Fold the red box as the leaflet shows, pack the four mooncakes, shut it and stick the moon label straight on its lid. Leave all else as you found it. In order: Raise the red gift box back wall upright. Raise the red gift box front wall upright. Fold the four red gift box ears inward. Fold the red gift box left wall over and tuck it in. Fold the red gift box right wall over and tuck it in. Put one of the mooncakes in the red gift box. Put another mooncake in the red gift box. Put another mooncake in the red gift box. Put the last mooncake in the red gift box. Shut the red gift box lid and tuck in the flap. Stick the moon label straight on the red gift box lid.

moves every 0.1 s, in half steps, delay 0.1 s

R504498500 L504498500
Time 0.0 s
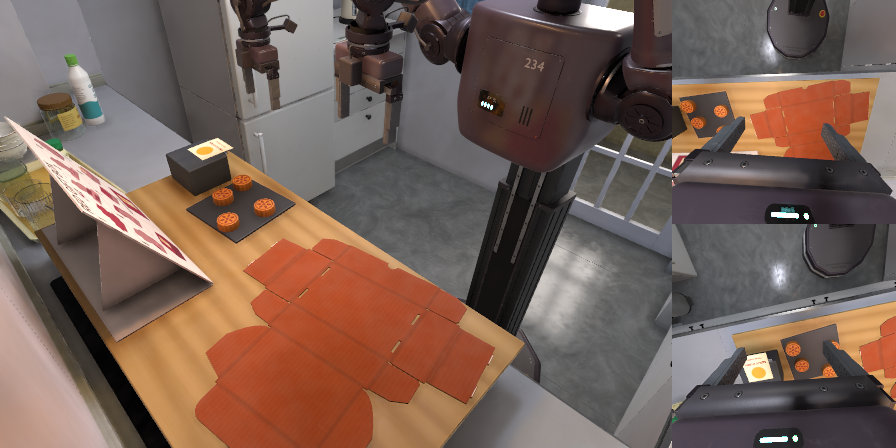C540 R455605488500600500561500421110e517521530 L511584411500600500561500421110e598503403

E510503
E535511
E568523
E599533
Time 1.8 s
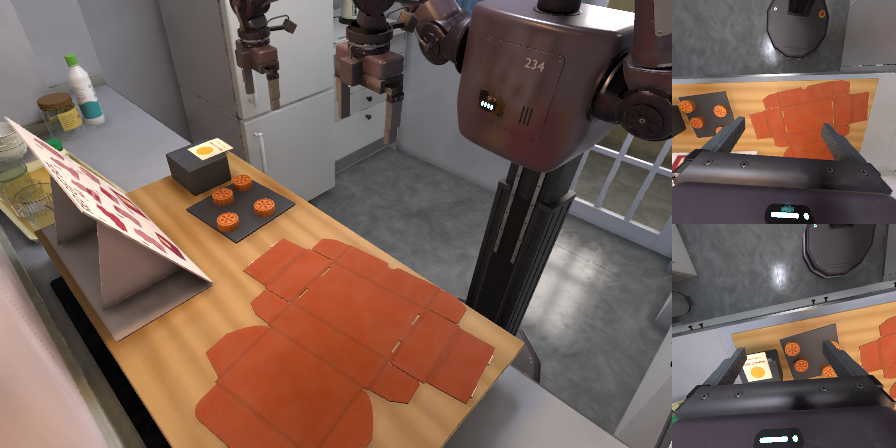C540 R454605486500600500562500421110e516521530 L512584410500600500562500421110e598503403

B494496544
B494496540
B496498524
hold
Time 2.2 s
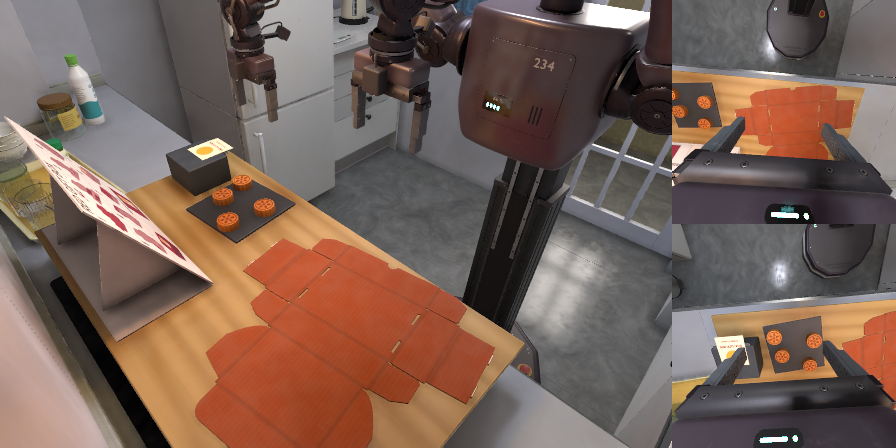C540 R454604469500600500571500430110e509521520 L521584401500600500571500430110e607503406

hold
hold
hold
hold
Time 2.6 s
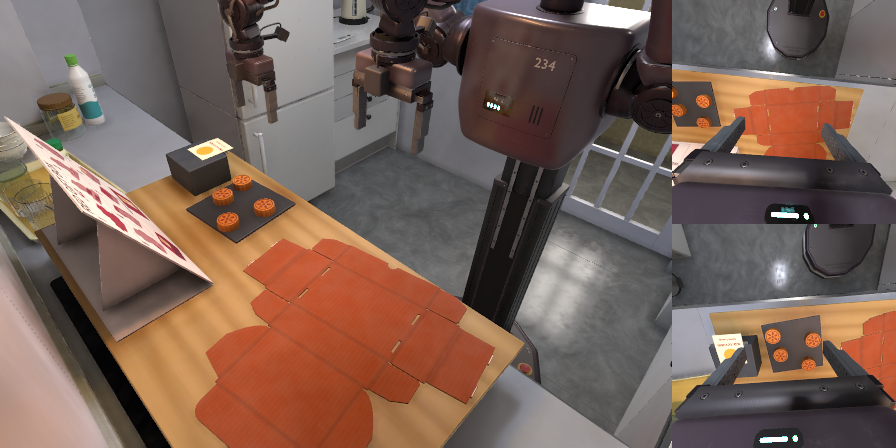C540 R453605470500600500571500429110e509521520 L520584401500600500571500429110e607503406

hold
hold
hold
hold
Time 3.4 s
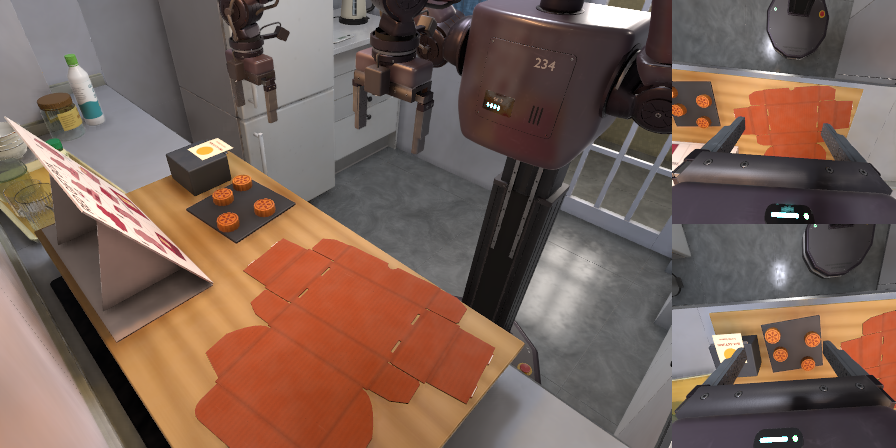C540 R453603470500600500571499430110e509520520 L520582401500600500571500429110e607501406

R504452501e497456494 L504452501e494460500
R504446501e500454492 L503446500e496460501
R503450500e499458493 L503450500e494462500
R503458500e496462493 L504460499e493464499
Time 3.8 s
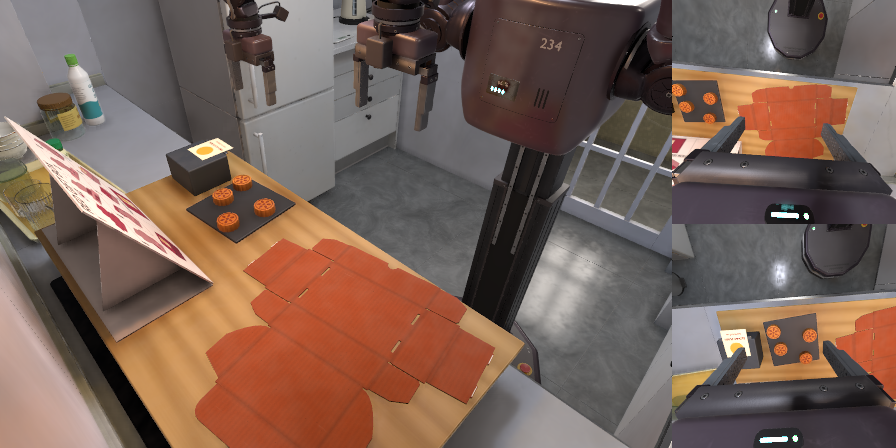C540 R454592470500600500571500429110e510510520 L520571401500600500571500429110e608492406

R503462500e494462494 L503464500e493464499
R503464500e496462496 L503464500e492462500
R506472500e492468497 L504472501e490466499
Re494484497
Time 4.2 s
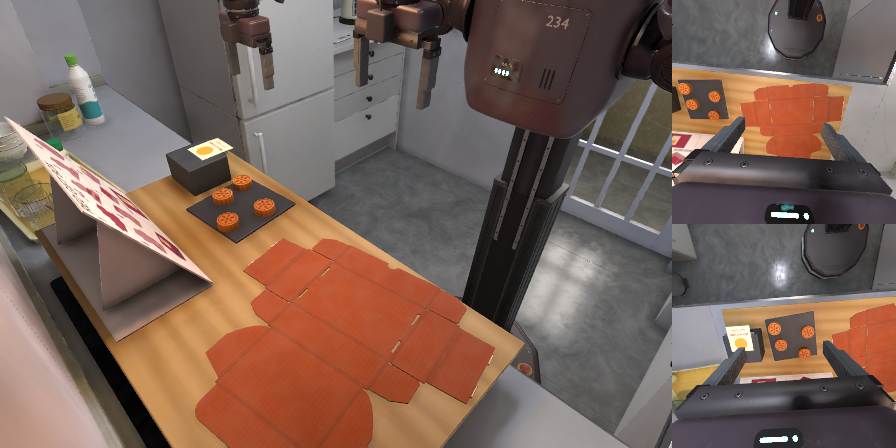C540 R454585470500600500571500430110e509502521 L520564401500600500571500429110e607483406

hold
hold
R501496499
hold
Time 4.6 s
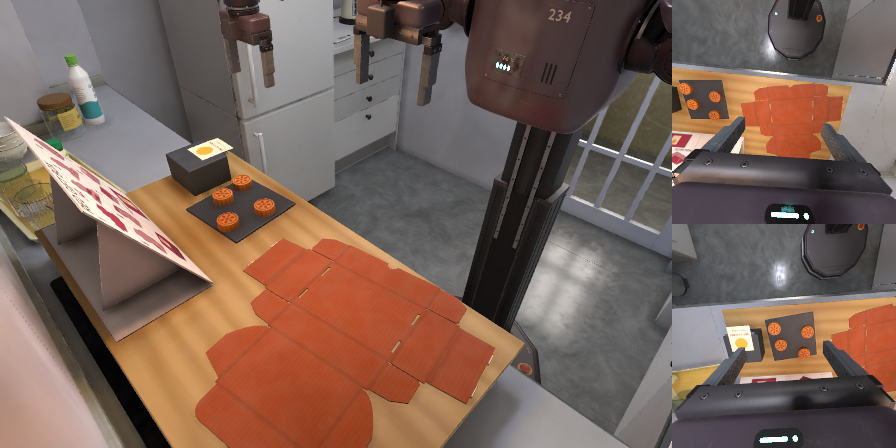C540 R454585470500600500571500430110e509501521 L520564401500600500571500429110e607483406

hold
L504500501501498501500
L501502504506494503500
L496504507510488504500
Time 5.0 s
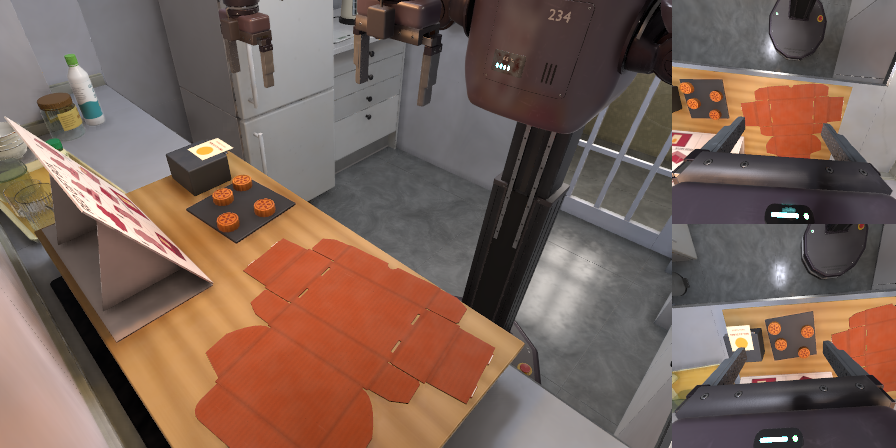C540 R454585470500600500571500430110e509501520 L520564402500600501572501430110e607483405

L492508508516484504500
L487510510523478506500
L484510510527470507500
L483512508531462506500
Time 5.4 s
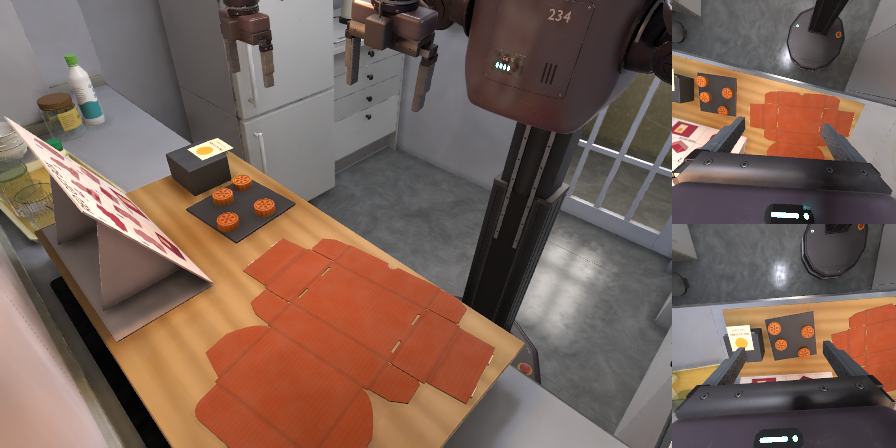C540 R453585470500600500571500430110e509501520 L516567404494598517583515446110e607486392

L480512506535456504500
L477510500540450503500
L476508490544444499500
L477510477547438496500
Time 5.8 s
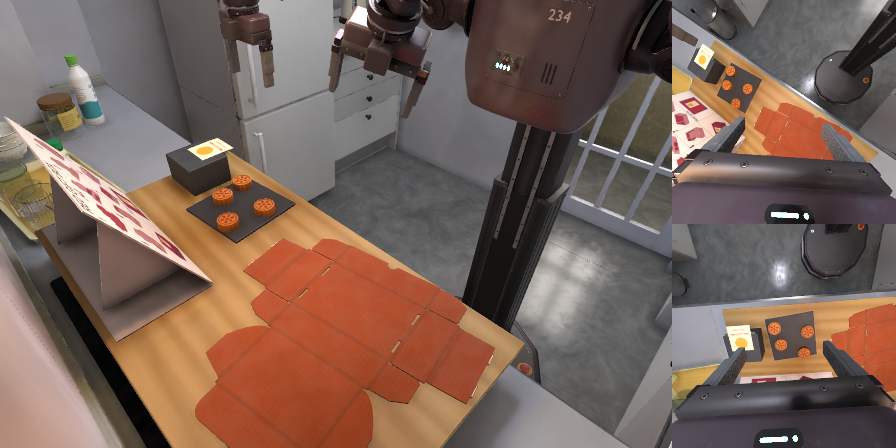C540 R453585470500600500571500430110e509501521 L511569404483591538595526481110e607492378

L477514463549432493500
L480520446552428487500
L484526431555424482500
L490534417555422479500e541602422
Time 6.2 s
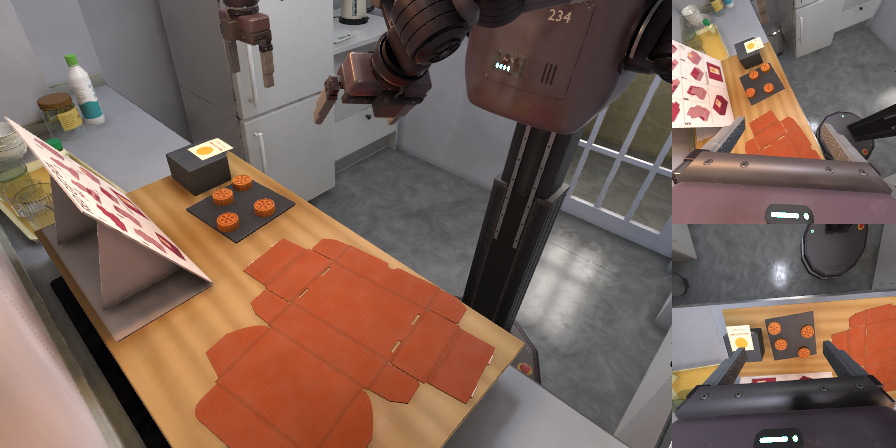C540 R453585470500600500571500430110e509501521 L506573394464574556591513540110e612508357

L500546404555422476500e547606434
L513558391557422472500e557604446
L524568385555422470500e562596460
L537576384549424470500e568588472
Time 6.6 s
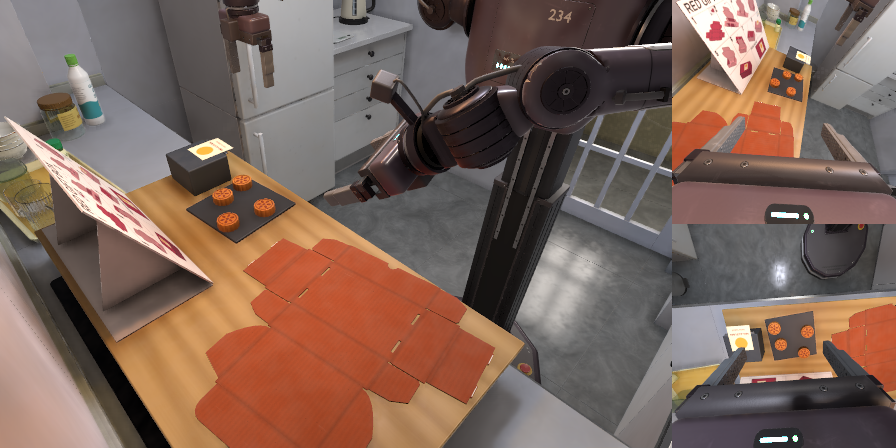C540 R453585470500600500571500430110e509501521 L506585371442559557550470582110e623530342

L549584385548428469500e566580482
L559586390544432470500e565568489
L569586397540436472500e564556499
L574580409537442475500e558546501
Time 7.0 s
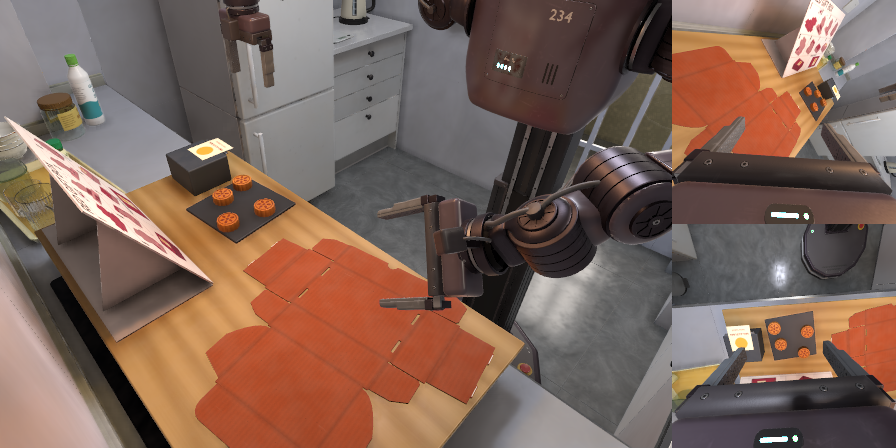C540 R454585470500600500571500430110e509501521 L519607343428557539487433573110e643551338

L574574421531448477500e552538507
L569566434524454479500e542530508
L564554448518462482500e537524508
L554542460516472487500e527514507
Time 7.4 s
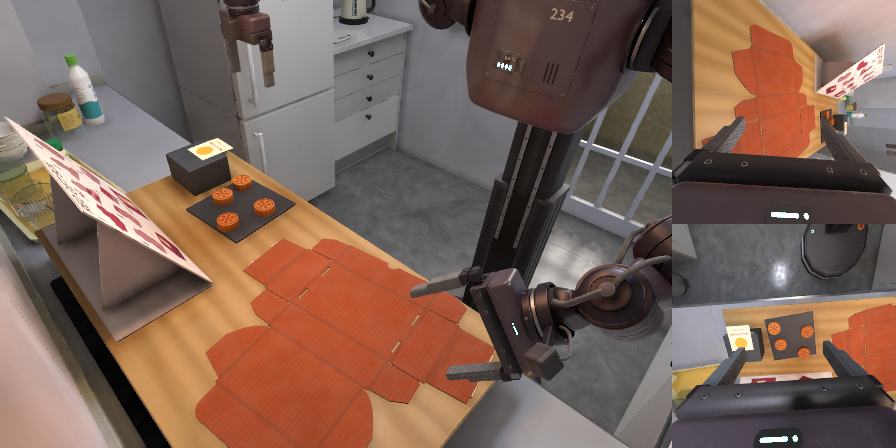C540 R454585470500600500571500430110e509501521 L535621328426562525453426548110e655557340

L538530473510480490500
L521514484504488496500
L510506496
hold
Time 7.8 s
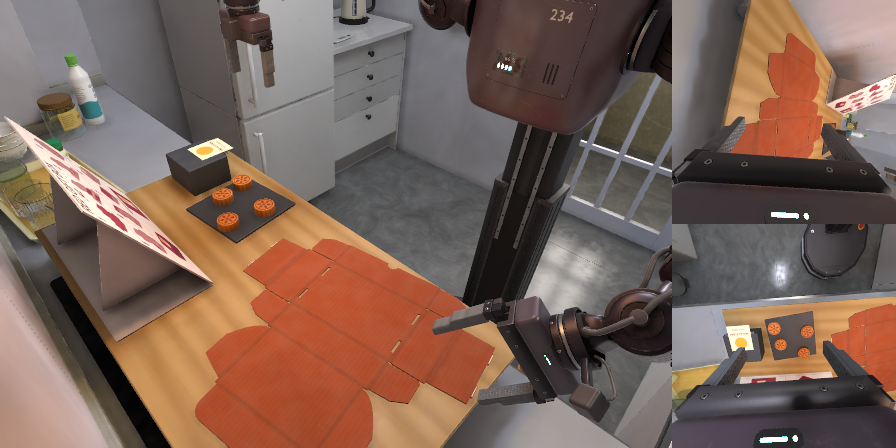C540 R454584470500600500571500430110e509501521 L540626324426564521446425538110e658558341

hold
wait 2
L503498503
L504496504
hold
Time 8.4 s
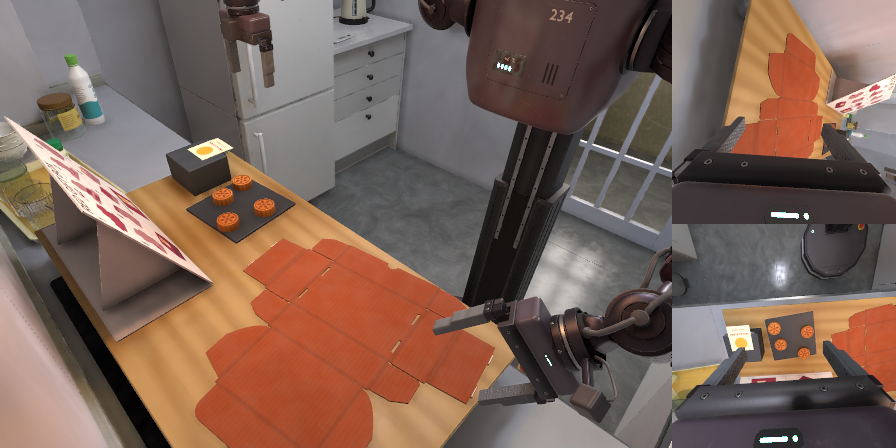C540 R454585470500600500571500430110e509501521 L540626324426564521446426539110e659558341

hold
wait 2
R500498506
R497498511497496500500
R494500517492494500500
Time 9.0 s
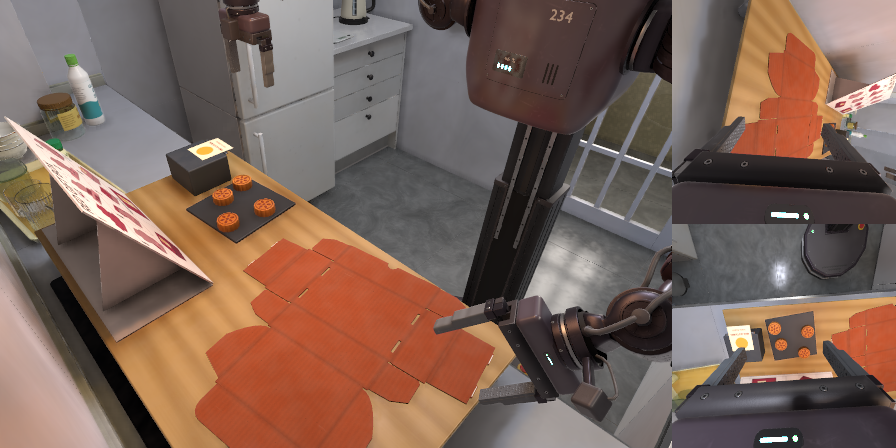C540 R453584470500600500571500430110e509501521 L540626324426564521446426539110e659558341

R492502523489492500500
R487504530489488500500
R484508533486486500500
R486512534482484501500
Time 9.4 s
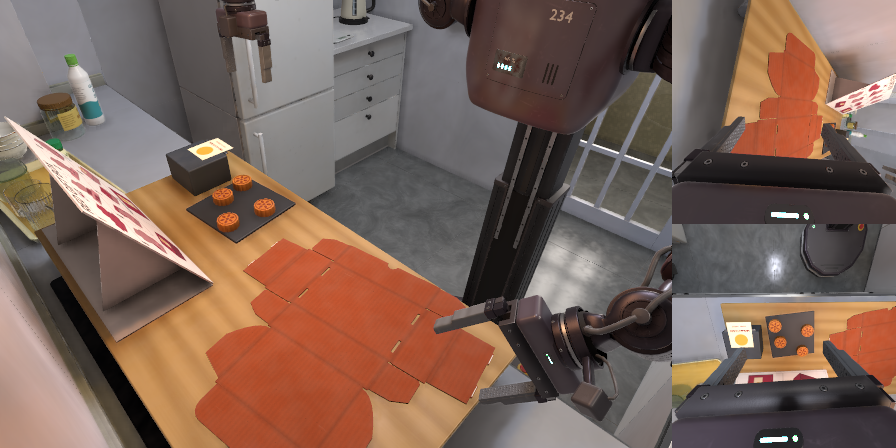C540 R450586476501599489577492437110e510506529 L540626324426564521446425539110e659558341

R486518534480480503500e500540545
R489526531479476504500e497548542
R490536527476472504500e496554541
R492542517475468506500e493562538
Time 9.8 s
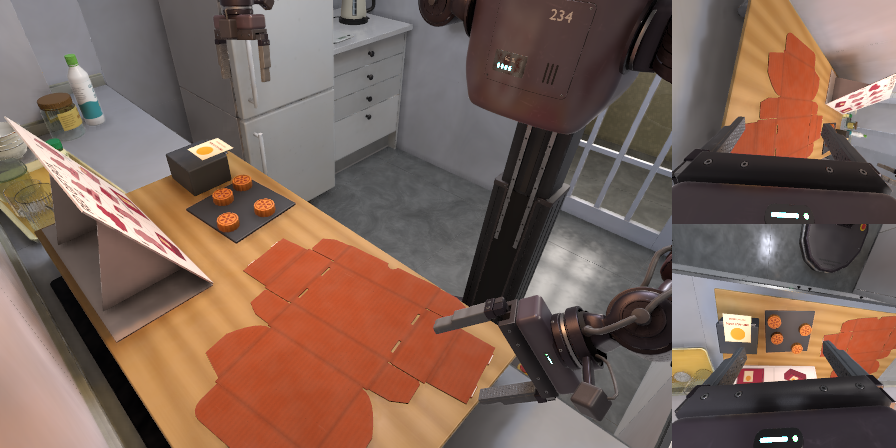C540 R447591482502597475586486451110e511513537 L540626324426564521446426539110e659558341

R494550506473464507500e490568533
R499556493470460510500e489572525
R504560476470456513500e486578520
R508564458470452516500e479584510
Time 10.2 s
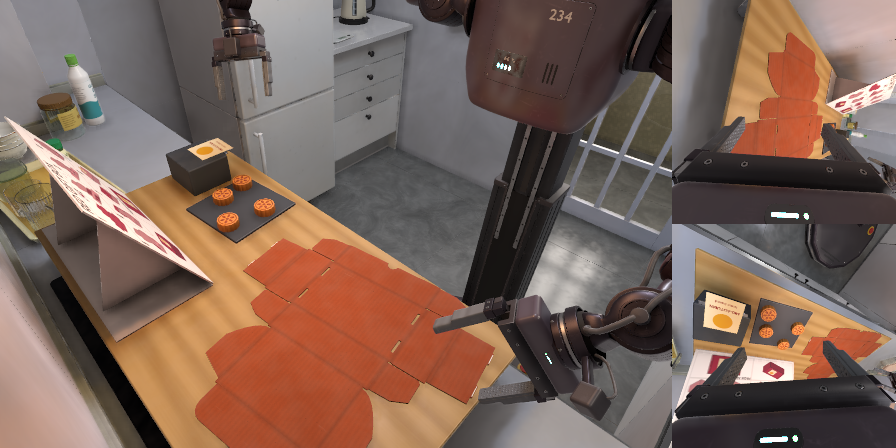C540 R445604481507588453598485486110e509532546 L540626324426564521446426539110e658558341

R514564438469448520500e475584497
R517560421469446523500e469584486
R520552404469442528500
R527544391469440531500e462572462
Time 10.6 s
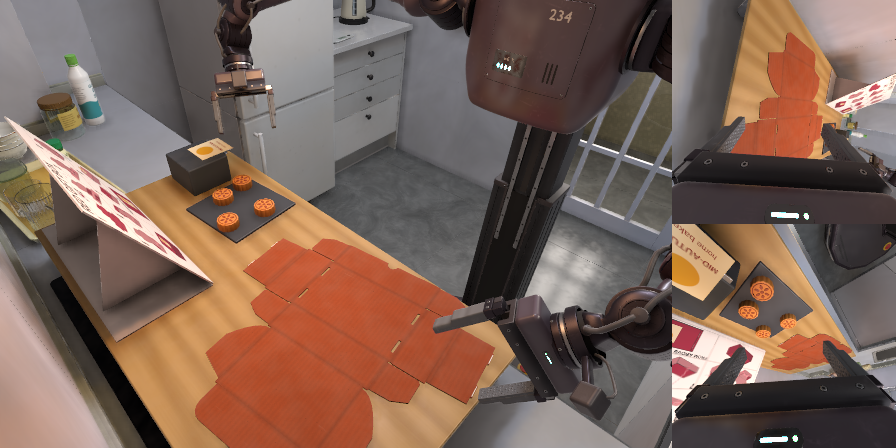C540 R448618464516577438595504530110e503549543 L540626324426564521446426539110e658558341

R530536383469440534500e462560450
R531522376470438538500e458550438
R537514376473436541500e456538428
R540504378475438542500e462528425
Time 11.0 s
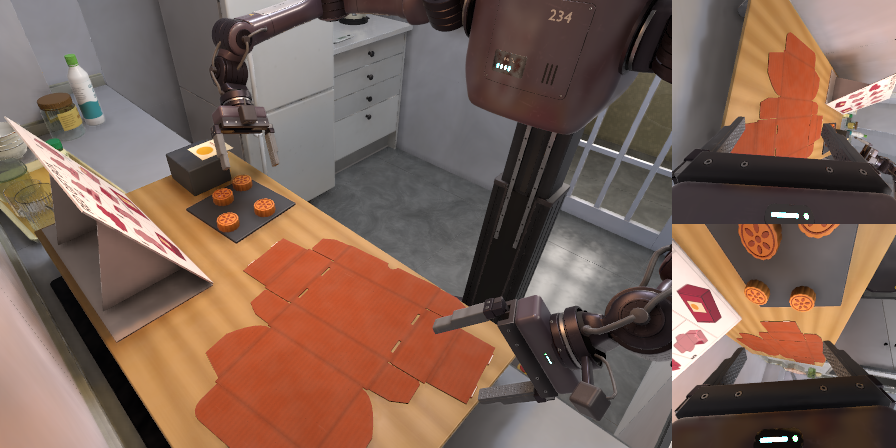C540 R455624437528568433566538565110e495560531 L540626324426564521446426539110e659558341

R538496383473440544500e463514424
R538492391476440544500e467502419
R534484398479442547500e472496418 L503498503
R533480408480446545500e476486422
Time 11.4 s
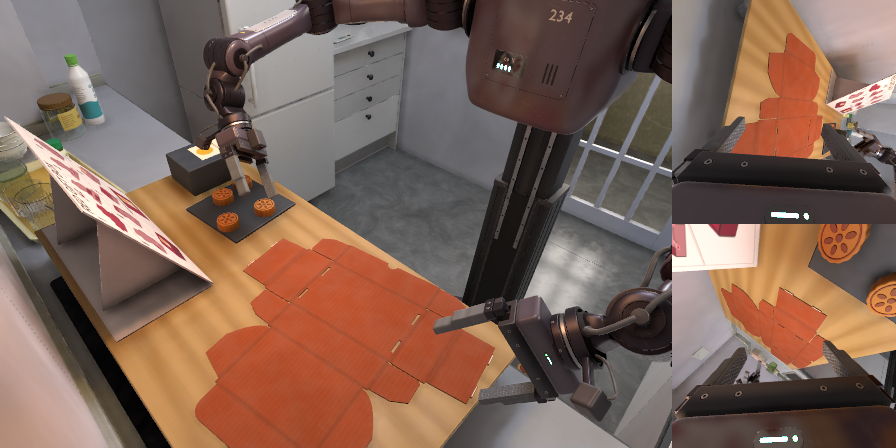C540 R462623412536567435514565575110e487561514 L540626324426564521446426539110e659558341

R530478419483450542500e480478426
R525476432484454541500e486476435
R521478442487458538500e489474438
R516478451489462534500e493472442
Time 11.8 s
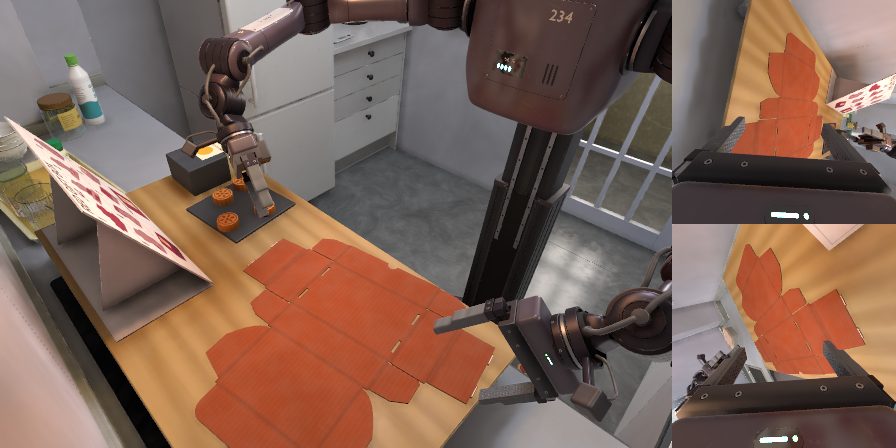C540 R468618395537571440467570563110e484556501 L540626324426564521446426539110e659558341

R513480459490468530500e493474451
R511482469493474527500e496474462
R507484476494480523500
R504488484496484516500
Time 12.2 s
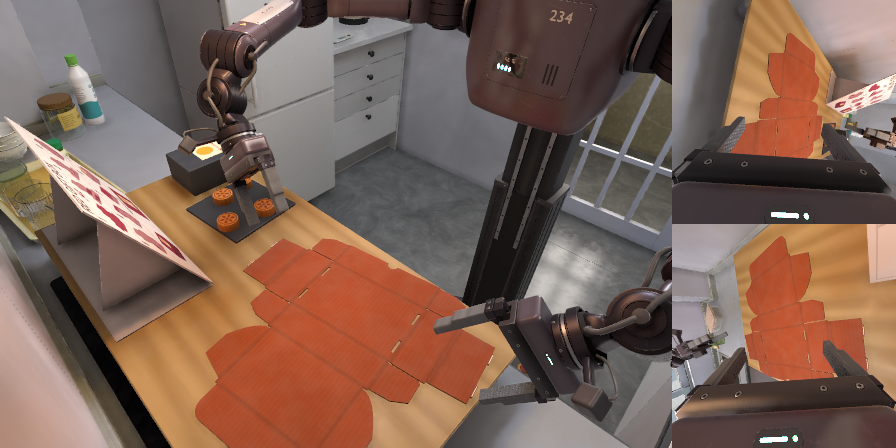C540 R470615387534575444441564549110e484550493 L540626324426564521446425539110e659558341

R503492492497490508500
hold
hold
R501498504500500500500
hold
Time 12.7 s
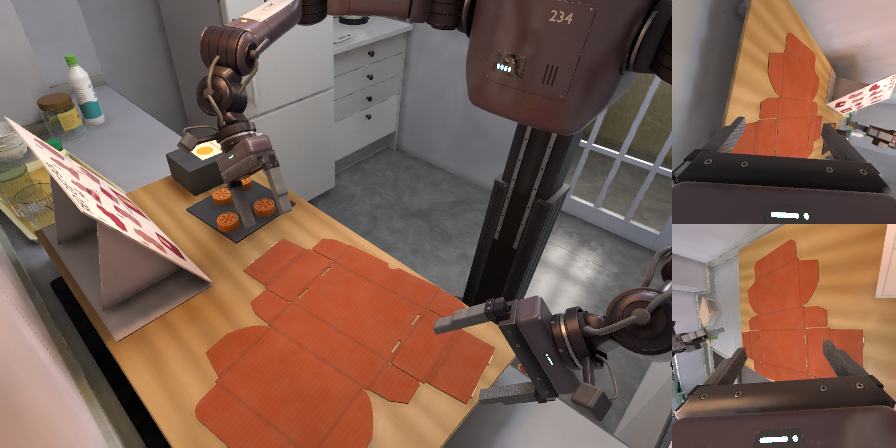C540 R470614386534576445436562546110e484549492 L540626324426564521446425539110e659558341

hold
hold
hold
R504496504
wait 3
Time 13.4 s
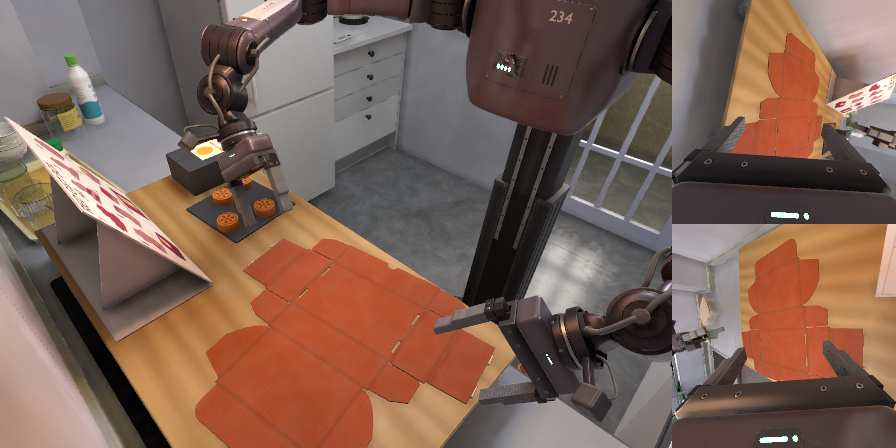C540 R470614386534576445436562546110e484549492 L540626324426564521446425539110e659558341

R500512500500500500460 L500506503500500500460
R496526499500500500460 L500516503500500500460
R493534499500500500460 L499522504500500500460
R492536497499500501460 L497524506500500500460
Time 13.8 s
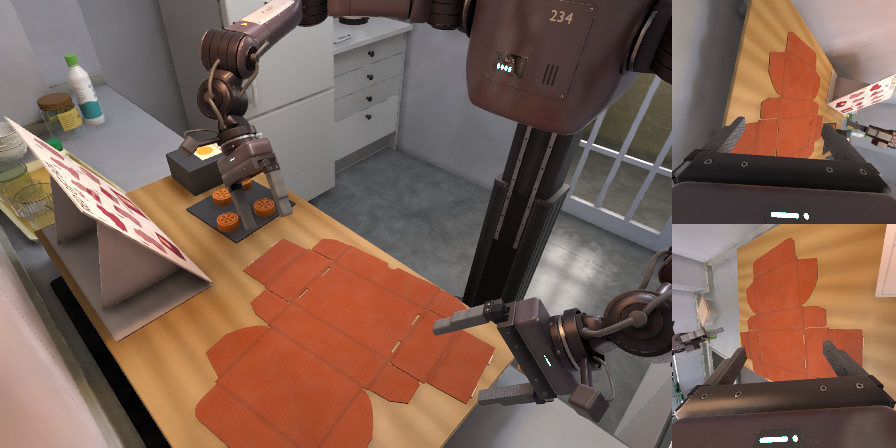C540 R469617386534576445436562546097e484551490 L540628324426564521446425539100e658560341

R493536496499500501460 L497524506500500500460
R494538497500500500460 L497522506500500500460
R493536496500500500460 L499524504500500500460
R492538497500500500460 L499524504500500500460
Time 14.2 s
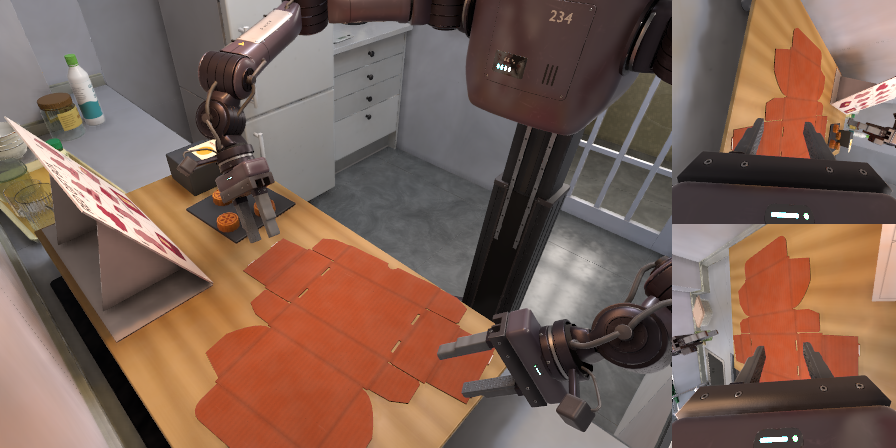C540 R467625384534576444436562546047e484553488 L539633325426564521446425539050e657561341

R492536497500502500468 L499524504500500500465
R493536499 L497524506
R494536497 L499522504
R494538497 L500522506
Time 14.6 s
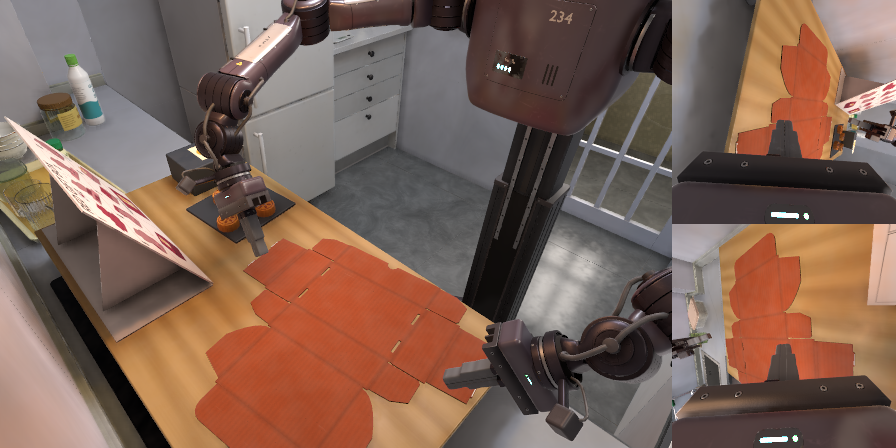C540 R465634383533576445436562546000e485558483 L538640325427564521446425539000e654564341

R494538497 L499524507
R492538497 L497524506
R492536497 L499524504
R493536499 L499524504
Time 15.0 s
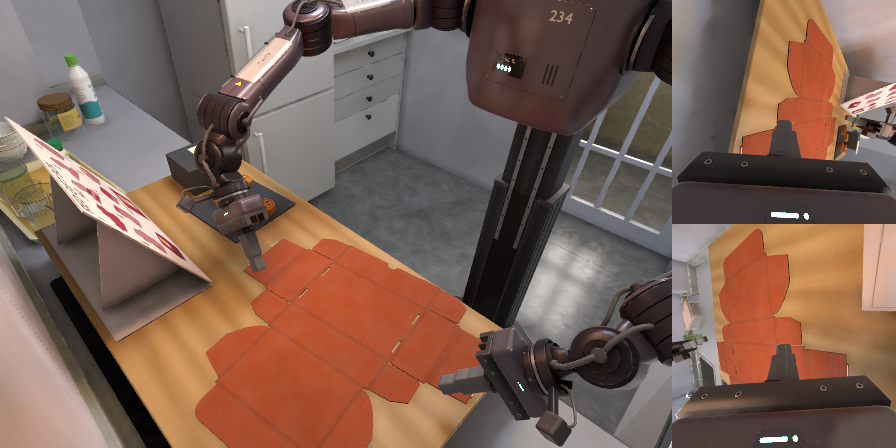C540 R463642382534576445436562546000e486561479 L538644326427564521446425539000e653566341

R496534499 L499524504
R496532499 L499524504
R499530501 L500524503
R504524501 L503522503
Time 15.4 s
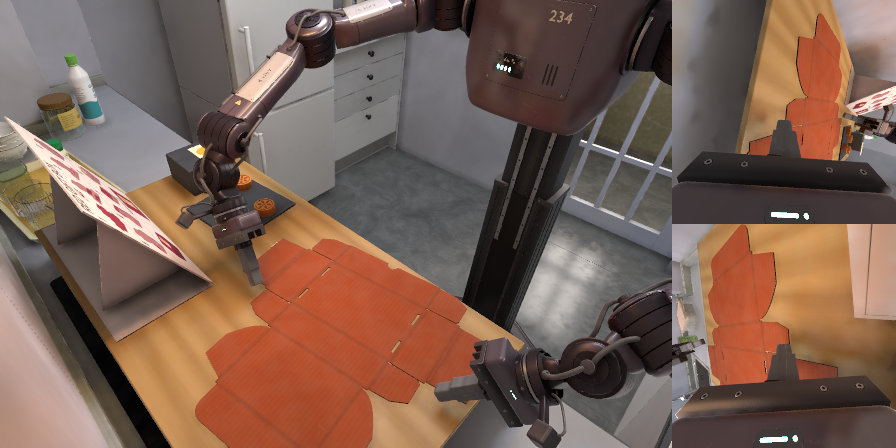C540 R461651381533576445436562546000e488566473 L537651327427565521446426539000e650569341

R516514504 L508514511
R528502506 L516504516
R542504497500496500500 L534498517500494500500
R549504484500494500500 L557500517500490500500
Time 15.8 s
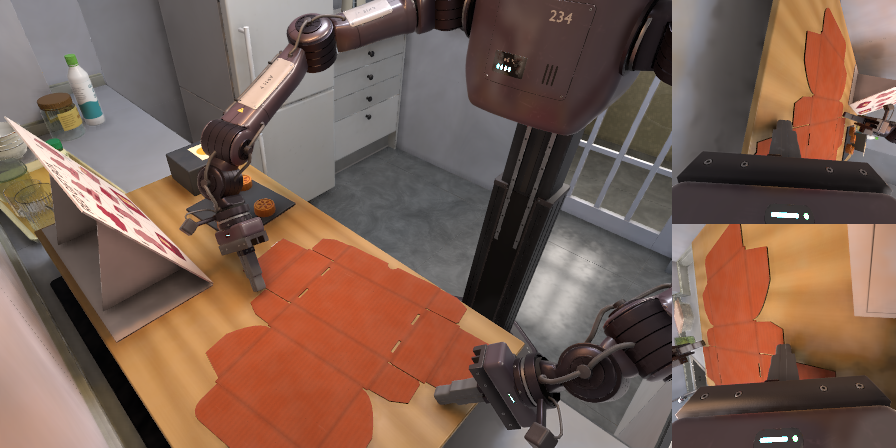C540 R463653381533576444436561546000e487567475 L538654328426564521446425539000e651570342

R558504473501492499500 L568500511500486500500
R557504466501492499500 L569500507500486500500
R551506469500492500500 L568500508500486500500
R548506472500492500500 L565500511500486500500
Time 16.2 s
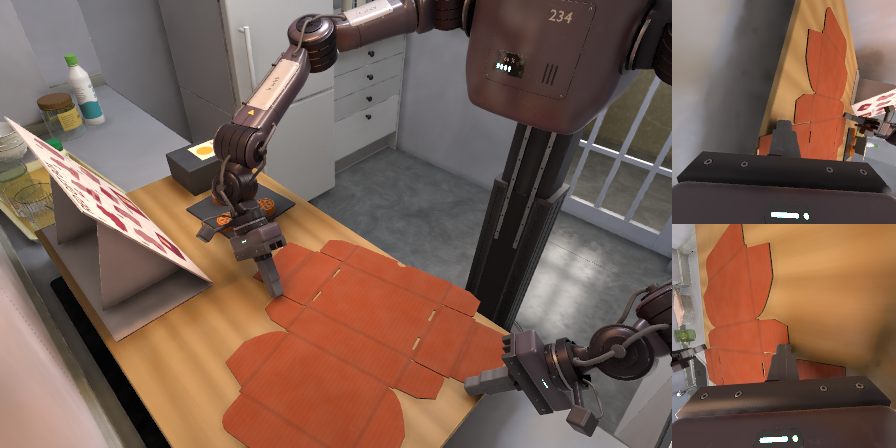C540 R474653375536576446433561542000e488567472 L554654331425565512442426533000e668566346

R548506477501492499500 L564502516500486500500
R548506477501494499500 L564506516500486500500
R551506475500494500500 L564508516500486500500
R554508475500492500500 L564510516500486500500
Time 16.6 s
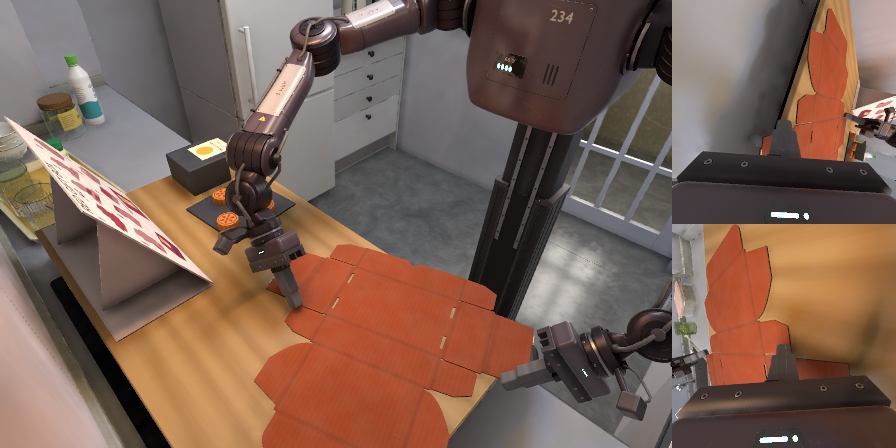C540 R482653370539576448432562539000e489568469 L566654334424565505439426527000e677563350

R554508475501492499500 L564508516500486500500
R554508475503492500500 L565504517500486500500
R555508473501492501500 L564502518500486500500
R558508473500492500500 L564500518500486500500
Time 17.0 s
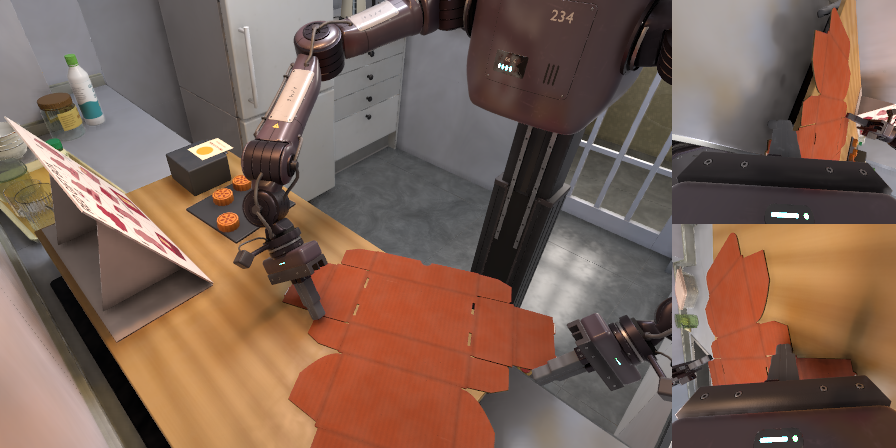C540 R493653364542576450429562535000e491568464 L581656337424565496436426520000e686558355

R559508475501492499500 L562498520501484501500
R558508476501492499500 L562498520500484500500
R554508477501492501500 L555500518500486500500
R547508482501494501500 L547500516500490500500
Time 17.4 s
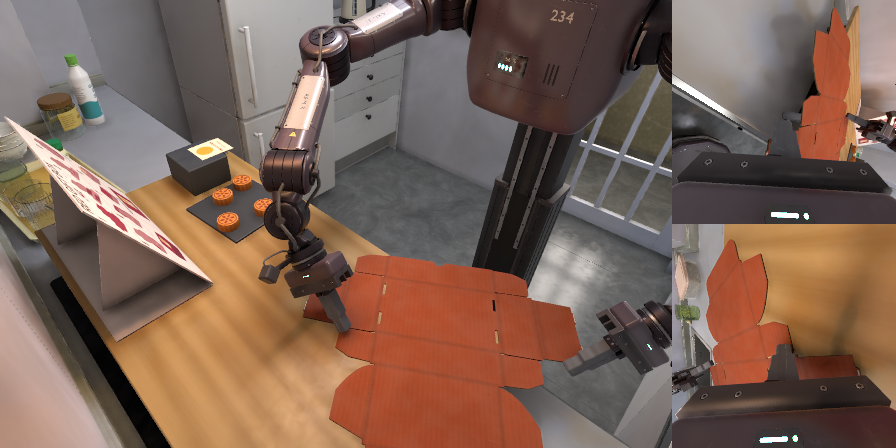C540 R506653357545576453427562530000e495569457 L597656341425565486434426511000e693550362

R530508490 L527500510500494500500
L507498504
hold
hold
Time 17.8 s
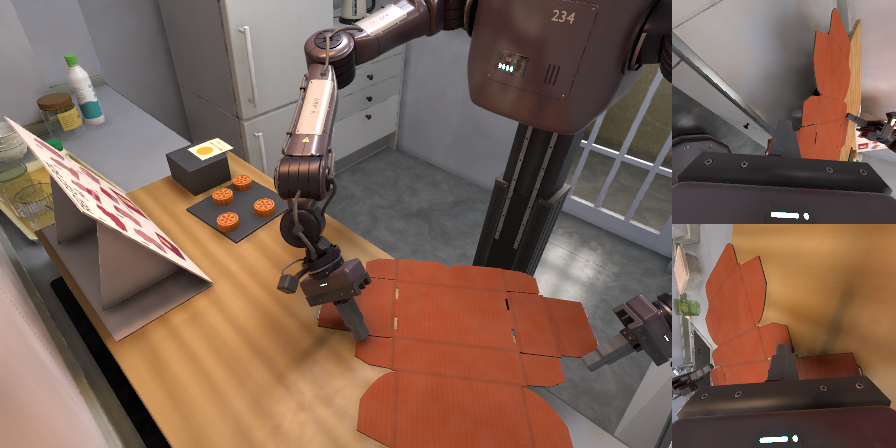C540 R511653354545576454426561529000e496570455 L602656342425565484434426509000e694548363

hold
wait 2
L497500503
hold
hold
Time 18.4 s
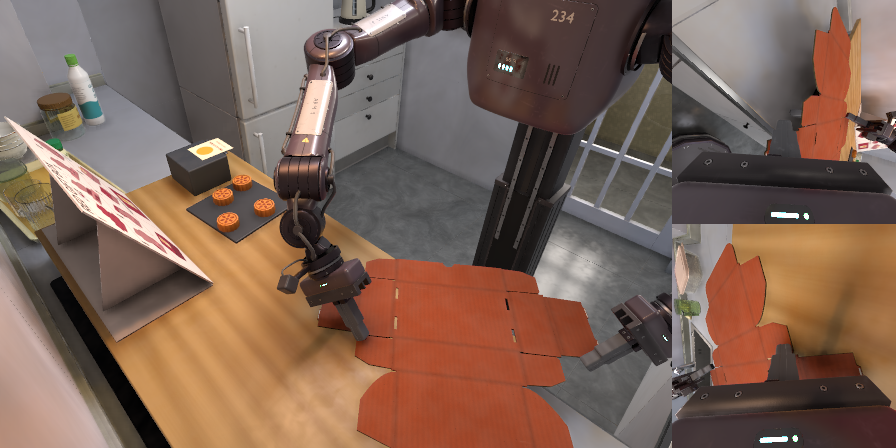C540 R511653354546576454427562529000e496570455 L601656343425565484434426509000e694548363

hold
R500502506 L500494480501504504540
R499496504 L499490459506512511540
R499492504 L493494465513524524540
R499486501500500500500 L489498483520536537540
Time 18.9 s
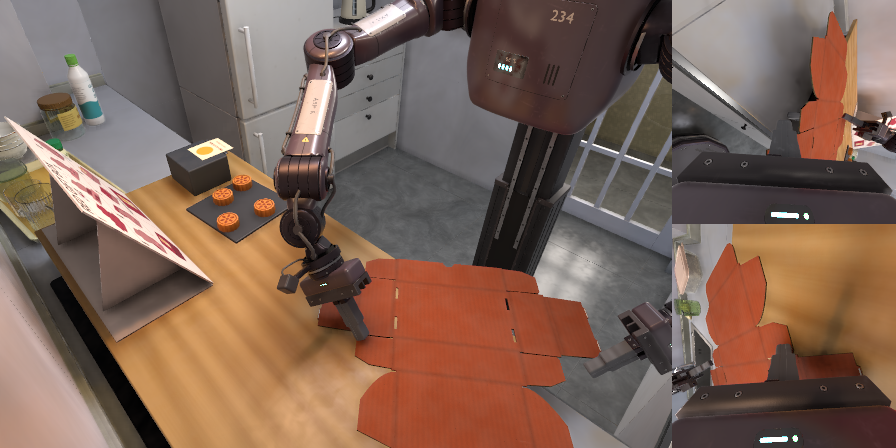C540 R511653354546576454427561529000e496569455 L601655337421560491439421510000e693550361

R499484501 L487498493523542542540
R497482503 L489498497521542544537e436580456
R497482503 L489498500518538538500
R497484503 L486494500516536535500
